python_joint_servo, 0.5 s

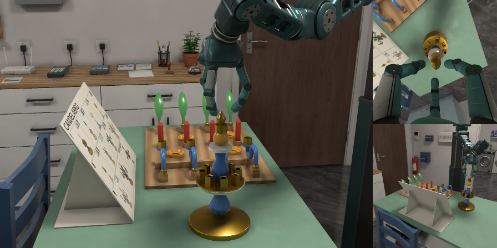R joints -14 65 45 -43 -113 -94, 647 74 300, 0 0 -100, -3 100 0, 46, tips 0 -31 152, 28 16 152, -27 15 152. Torso joints 833. Base. Camera 1166 828 571, -47 -82 -32, -87 50 -1
arm.servo_j([-0.250, 1.134, 0.783, -0.747, -1.971, -1.635])
arm.gripper.move(0.046)
arm.move_thumb(0.000, -0.031, 0.152)
arm.move_index(0.028, 0.016, 0.152)
arm.move_middle(-0.027, 0.015, 0.152)
torso.move(0.833)
base.move(0.000, 0.000, 0.000)

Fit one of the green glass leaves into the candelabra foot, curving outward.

arm.servo_j([0.003, 1.125, 0.809, -0.567, -1.882, -1.809])
arm.move_middle(-0.026, 0.015, 0.152)
